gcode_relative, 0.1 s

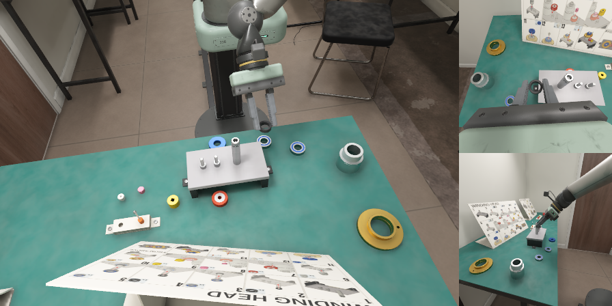R 615 17 159, 68 7 -73, 10 -99 0, 29. Base. Camera 1053 -98 643, -61 4 -80, 14 99 -6

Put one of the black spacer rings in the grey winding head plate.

G91 G1 X5.5 Y-19.0 Z6.7 A0.0 B0.0 C-1.7 S18.7
